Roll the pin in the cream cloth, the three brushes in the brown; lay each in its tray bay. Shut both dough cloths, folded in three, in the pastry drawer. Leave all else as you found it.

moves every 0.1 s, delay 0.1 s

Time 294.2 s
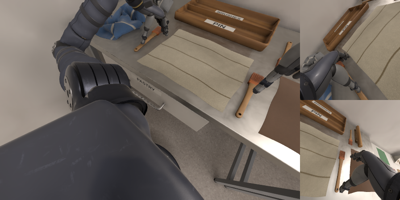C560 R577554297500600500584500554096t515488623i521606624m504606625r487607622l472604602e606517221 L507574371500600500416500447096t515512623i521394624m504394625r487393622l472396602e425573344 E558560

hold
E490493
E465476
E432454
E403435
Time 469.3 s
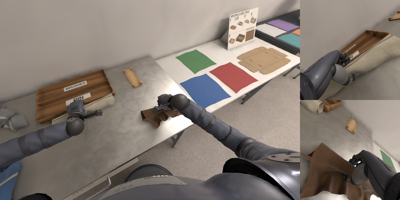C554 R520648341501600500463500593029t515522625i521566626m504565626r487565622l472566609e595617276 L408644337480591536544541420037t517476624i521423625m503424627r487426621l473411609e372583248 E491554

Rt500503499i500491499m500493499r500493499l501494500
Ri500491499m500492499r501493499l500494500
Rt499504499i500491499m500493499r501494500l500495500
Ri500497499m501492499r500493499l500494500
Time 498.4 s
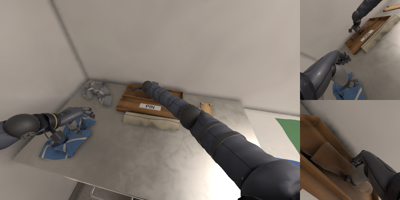C546 R507647412521596518505481598034t516518625i520565628m503569628r487569623l469572612e541588314 L427617325507598516459518410069t515495625i521411626m504411625r487411622l473410609e364559235 E494546

Rt500491499i501516497r501510499l502511498
Rt500497500i500505499r500505499l502505498
Rm500501499l501503499
Rt500501500
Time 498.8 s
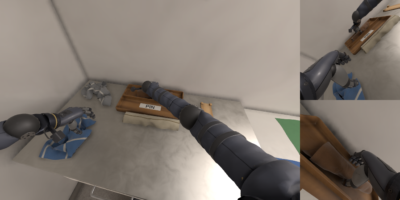C546 R507647412522596518505481598065t515506624i521587625m504586626r487585622l472587610e541588314 L427617325507598516459518410069t515495625i521411626m504411625r487411622l473410609e364559235 E494546

Ri500499500r500501500
hold
Rl500502499
hold
hold
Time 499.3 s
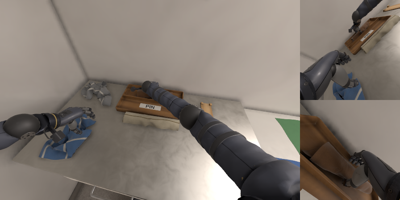C546 R507647412522596518505481598063t515508624i521586625m504586625r487587621l473588610e541588314 L427617325507598516459518410069t515495625i521411626m504411625r487411622l473410609e364559235 E494546

R500496500l499504499
R500491500l499504499
R500486500e509494505
R500484500l499500500e510492506
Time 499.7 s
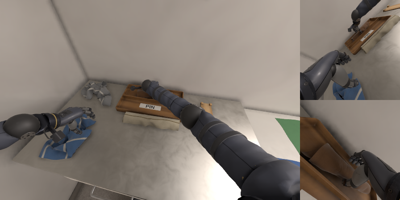C546 R507645412521596518505481598063t515508624i521586625m504586625r487587621l472590609e542588314 L427617325507598516459518410069t515495625i521411626m504411625r487411622l473410609e364559235 E494546

R500484499l500499500
R501485499l500499500
R501486497
R501487495
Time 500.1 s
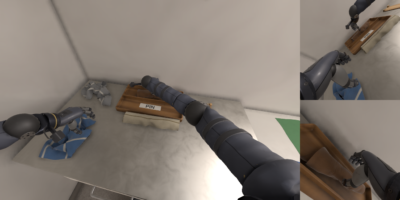C546 R507638411522596518505481598063t515508624i521586625m504586625r487587621l472589609e547586316 L427617325507598516459518410069t515495625i521411626m504411625r487411622l473410609e364559235 E494546

R503489493499501500500
R504489491
R505489488499500501500
R506490485
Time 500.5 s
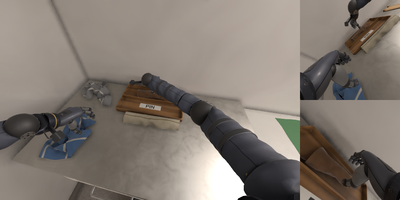C546 R508632408521596517505481598063t515508624i521586625m504586625r487587621l472589609e552586316 L427617325507598516459518410069t515495625i521411626m504411625r487411622l473410609e364559235 E494546

R507492484498500500500
R507493483
R506494485
R505496489
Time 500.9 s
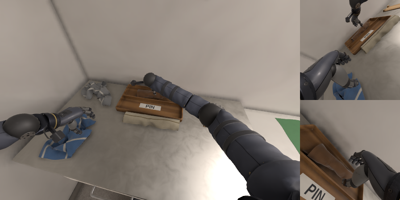C546 R511629400521597515505483598063t515508624i521586625m504586625r487587621l472589609e560588316 L427617325507598516459518410069t515495625i521411626m504411625r487411622l473410609e364559235 E494546

R502498495
hold
hold
R500500500
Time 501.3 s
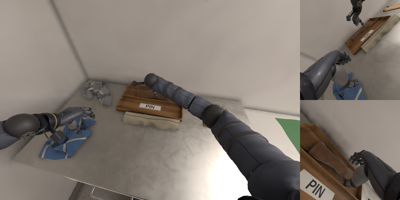C546 R512628398521597515505483598063t515508624i521586625m504586625r487587621l472589609e563589315 L427617325507598516459518410069t515495625i521411626m504411625r487411622l473410609e364559235 E494546

R500500498t500496500i500504500m500504500r500504500l500503499
R498500491499500501500t500494500i500506500m500506500r500506500l500505499
R496500482499501502500i500505500r500505500
R494500472498501503500e510506496
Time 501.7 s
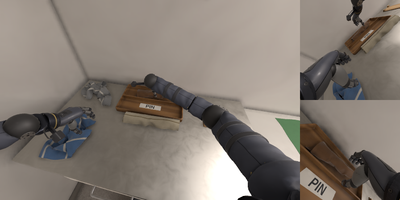C546 R511628396520597514506484599072t515504624i521591625m504590625r487591621l472593608e564590315 L427617325507598516459518410069t515495625i521411626m504411625r487411622l473410609e364559235 E494546

R492500465498502503500
R492500464498502503500
R492501465497502503500
R493501468497502503500
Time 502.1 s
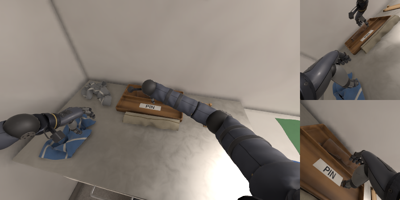C546 R508628381516598512509487599075t515502624i521592625m504592625r487592621l472592608e568594312 L427617325507598516459518410069t515495625i521411626m504411625r487411622l473410609e364559235 E494546

R493502470497501504500
R494502472497501504500e504507495
R495501474497502503500e503506496
R495502476497502503500e501507495
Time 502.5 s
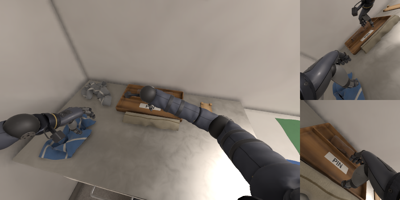C546 R505629368511599507512491599075t515502624i521592625m504592625r487592621l472592608e570598309 L427617325507598516459518410069t515495625i521411626m504411625r487411622l473410609e364559235 E494546

R495503478498502503500
R496503480498502503500
R496503482497501504500
R497503484497501504500
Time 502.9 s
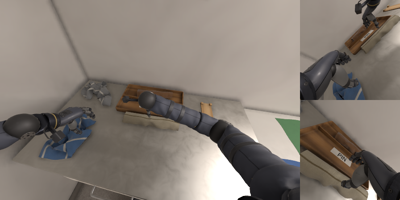C546 R502630358506600504515495599075t515502624i521592625m504592625r487592621l472592608e571602306 L427617325507598516459518410069t515495625i521411626m504411625r487411622l473410609e364559235 E494546

R498504486498502503500
R498504489498502503500
R498506491498501503500
R498514493
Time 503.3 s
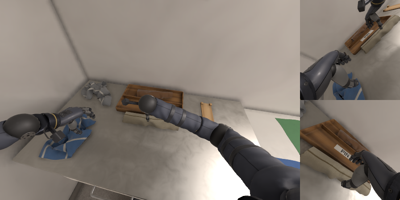C546 R501632352500600500517500599075t515502624i521592625m504592625r487592621l472592608e571605304 L427617325507598516459518410069t515495625i521411626m504411625r487411622l473410609e364559235 E494546

R499521494
R500522496
R500517498e502503496
R500509499
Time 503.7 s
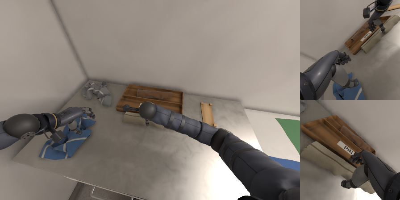C546 R501640350500600500518500598075t515502624i521592625m504592625r487592621l472592608e572609300 L427617325507598516459518410069t515495625i521411626m504411625r487411622l473410609e364559235 E494546

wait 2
R500500499
hold
R500501499
R499501498
